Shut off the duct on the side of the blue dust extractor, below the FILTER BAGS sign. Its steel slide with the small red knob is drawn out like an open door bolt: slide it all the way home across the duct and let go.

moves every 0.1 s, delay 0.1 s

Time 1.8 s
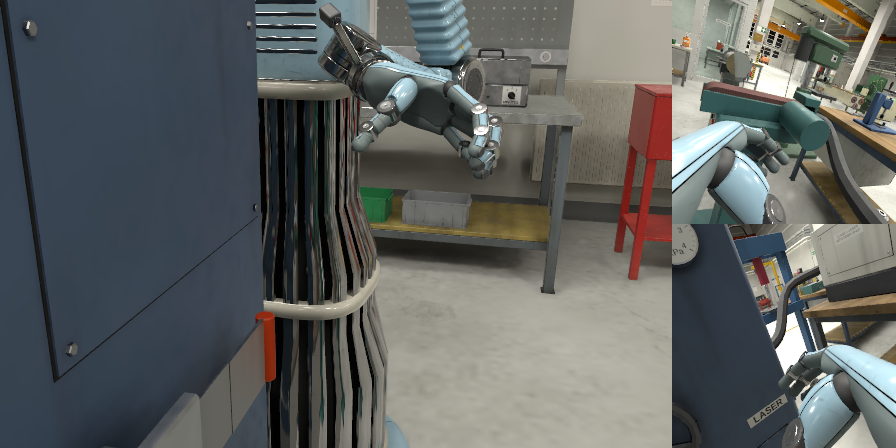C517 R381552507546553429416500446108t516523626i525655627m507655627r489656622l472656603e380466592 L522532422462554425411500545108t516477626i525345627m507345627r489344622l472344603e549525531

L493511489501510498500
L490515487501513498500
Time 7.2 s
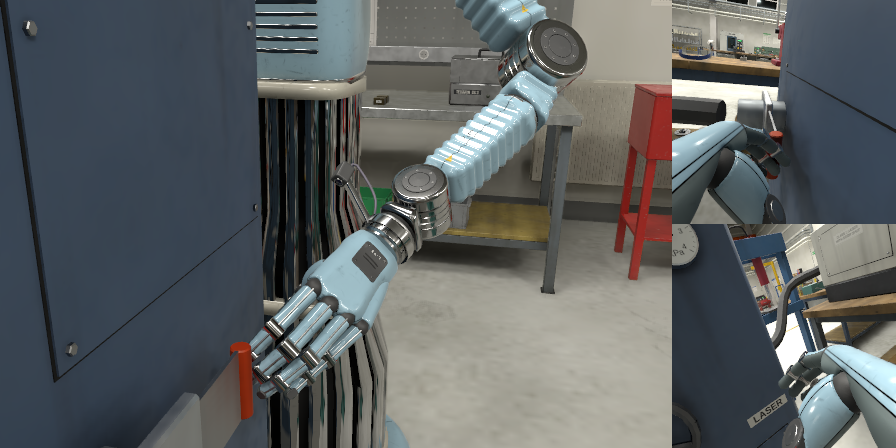C517 R381552507546553429416499446108t516523626i525655627m507655627r489656622l472656603e379466592 L482580403431571515522500598108t516477626i525348629m506349629r489344622l472344603e570513477

Li499493496m501486495
L500499496i499492496m501485495
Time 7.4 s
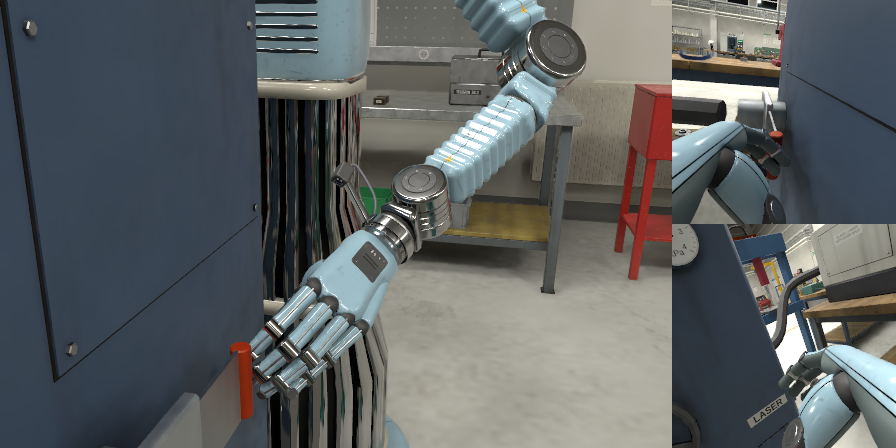C517 R381552507546553429416499446108t516523626i525655627m507655627r489656622l472656603e379466592 L482580403431571515522501598108t516477626i525348629m506349629r489344622l472344603e570513478

L504497503i499491496
L514494508m502486495
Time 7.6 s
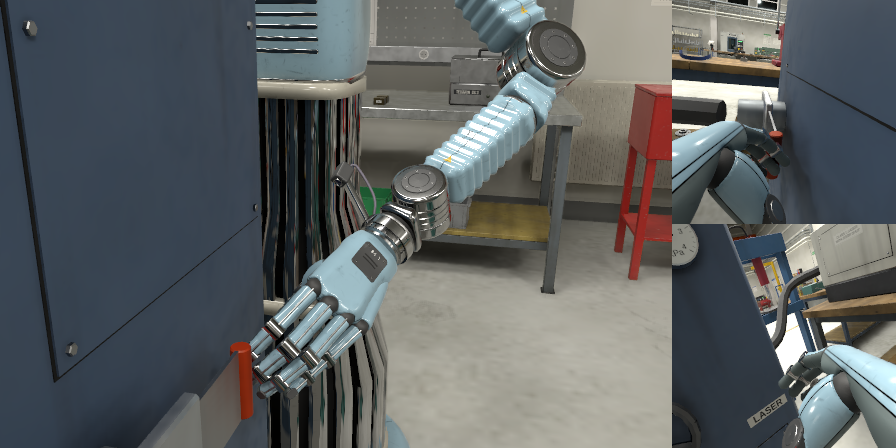C517 R381552507546553429416500446108t516523626i525655627m507655627r489656622l472656603e380466592 L482580404431571515522500598108t516477626i524345627m506345627r489344622l472344603e571513478

L524491513i500497499
L534490513i501503502m501500500
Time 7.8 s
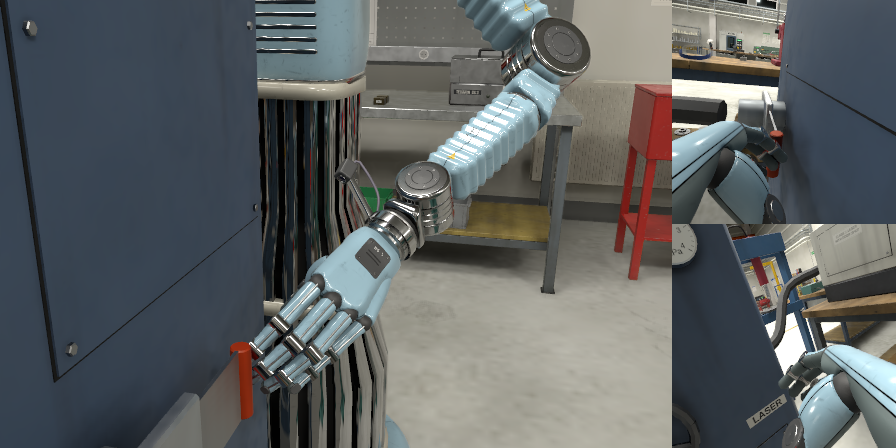C517 R381552507546553429416500446108t516523626i525655627m507655627r489656622l472656603e380466592 L486578406431571516522500597108t516477626i524340625m508335624r489344622l472344603e575510481

L538488508i501505502m499508503
L536488504m499510504
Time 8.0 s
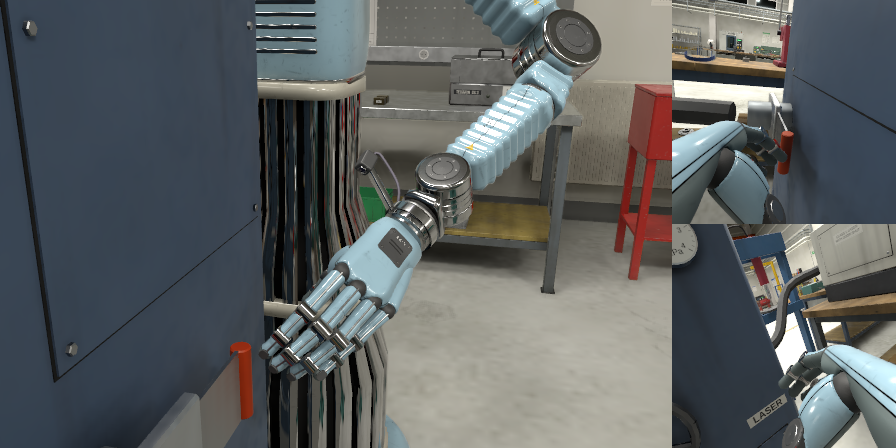C517 R381552507546553429416500446108t516523626i525655627m507655627r489656622l472656603e380466592 L494576409431571516522500597108t516477626i525341626m508335624r489344622l472344603e580507486

L532489501
L524491499m499504501
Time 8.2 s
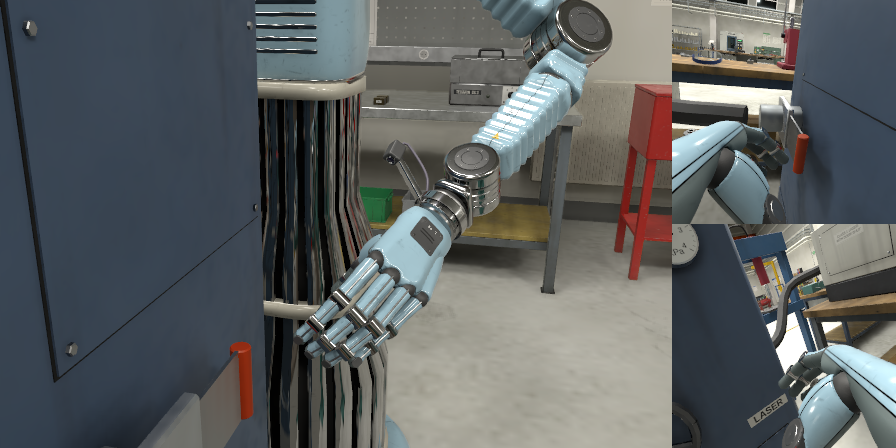C517 R381552507546553429416500445108t516523626i525655627m507655627r489656622l472656603e379466592 L502573409431571516522500597108t516477626i525344627m507342627r489344622l472344603e584504489

L516494498
L507497498
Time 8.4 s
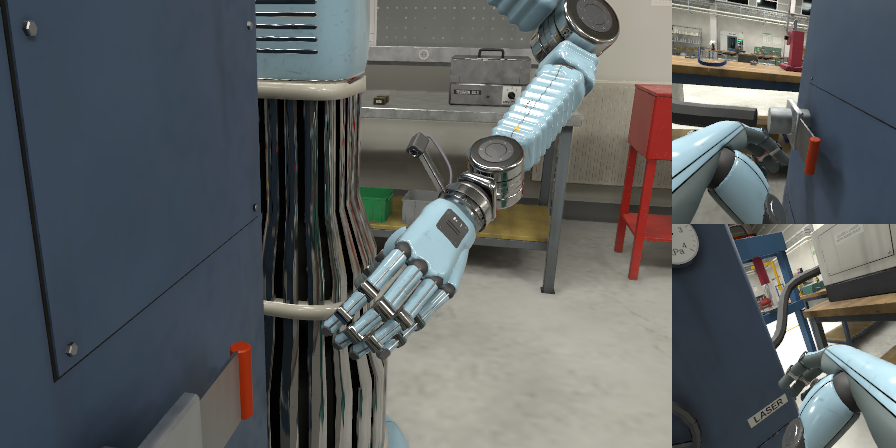C517 R381552507546553429416500445108t516523626i525655627m507655627r489656622l472656603e379466592 L507572409431571516523500597108t516477626i525344627m507344627r489344622l472344603e585502490

hold
L500500500
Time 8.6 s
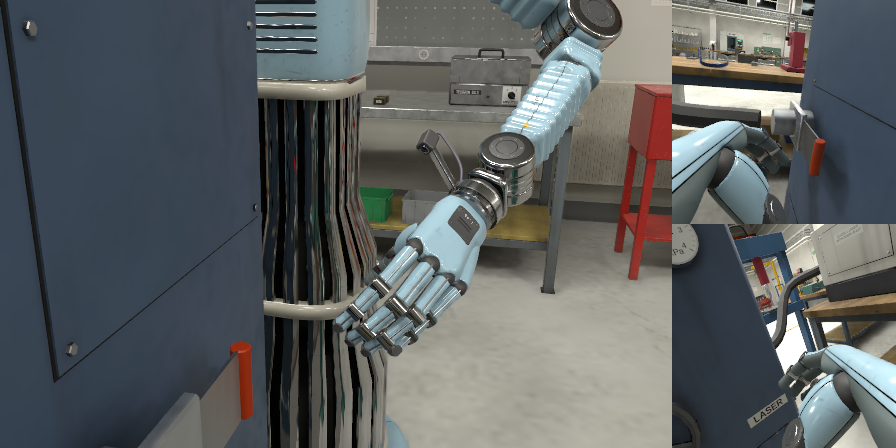C517 R381552507546553429416500446108t516523626i525655627m507655627r489656622l472656603e380466592 L508571409431570516523500597108t516477626i525344627m506345627r489344622l472344603e585502490

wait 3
L500501501
hold
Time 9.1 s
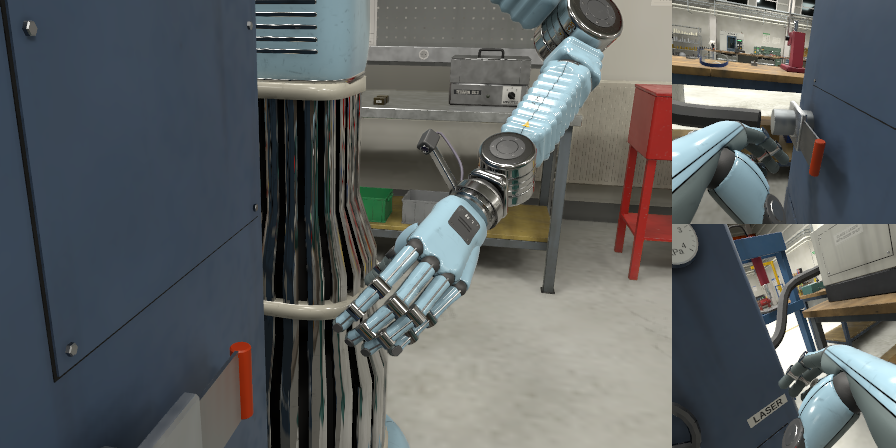C517 R381552507546553429416500446108t516523626i525655627m507655627r489656622l472656603e380466592 L508571409431570516523500597108t516477626i525344627m506345627r489344622l472344603e585502490

hold
hold
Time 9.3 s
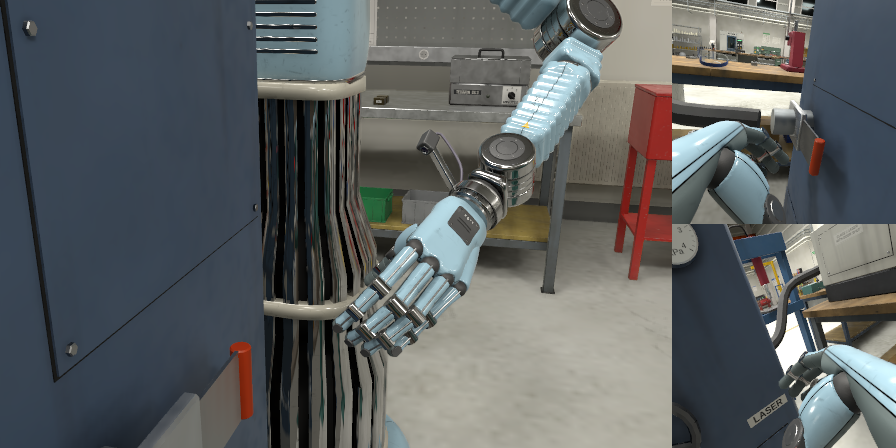C517 R381552507546553429416500446108t516523626i525655627m507655627r489656622l472656603e380466592 L508571409431570516523500597108t516477626i525344627m506345627r489344622l472344603e585502490

hold
hold
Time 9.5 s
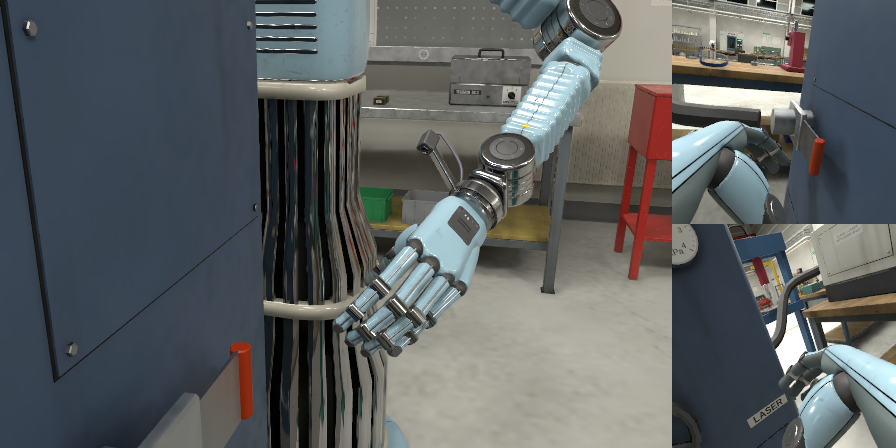C517 R381552507546553429416500446108t516523626i525655627m507655627r489656622l472656603e380466592 L508571409431570516523500597108t516477626i525344627m506345627r489344622l472344603e585502490

hold
hold
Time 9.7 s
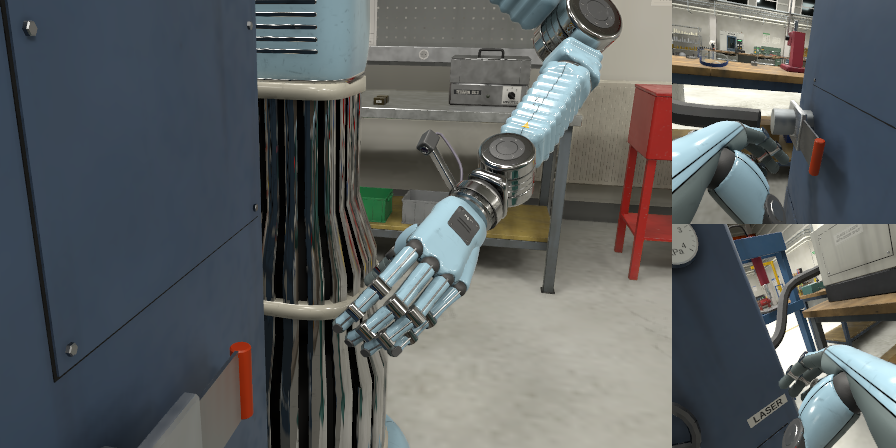C517 R381552507546553429416500446108t516523626i525655627m507655627r489656622l472656603e380466592 L508571409431570516523500597108t516477626i525344627m506345627r489344622l472344603e585502490

hold
hold
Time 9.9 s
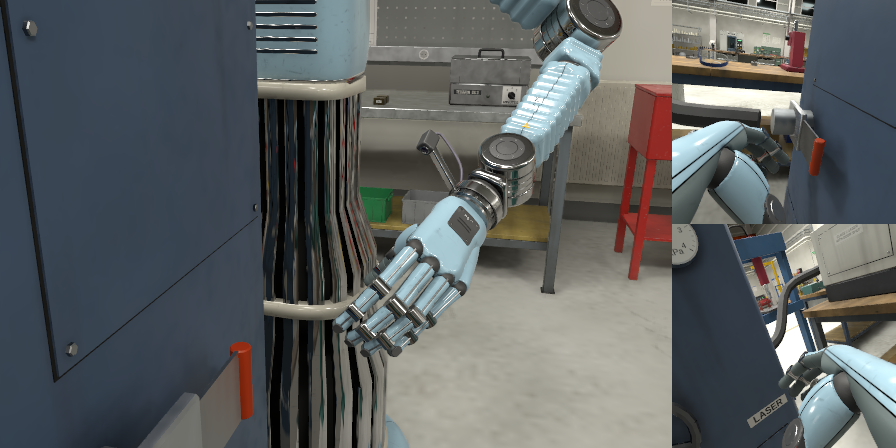C517 R381552507546553429416500446108t516523626i525655627m507655627r489656622l472656603e380466592 L508571409431570516523500597108t516477626i525344627m506345627r489344622l472344603e585502490

done
